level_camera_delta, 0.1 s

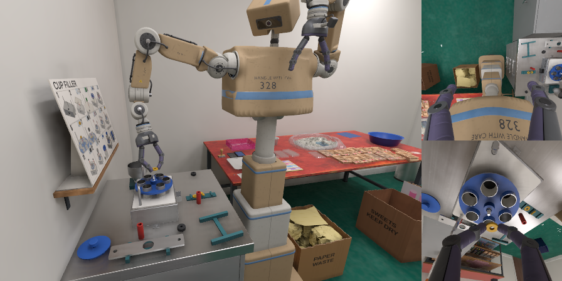R -229 357 772, 25 93 -26, 71 0 70, 18, tips 0 -17 146, 0 17 146. L 349 -30 771, 0 100 0, -97 0 -25, 126, tips 0 75 146, 0 -74 147. Base. Camera 1409, 0 30 95, 100 0 0

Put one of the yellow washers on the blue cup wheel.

R492498498500501501485t500506498i500491497 L500500500
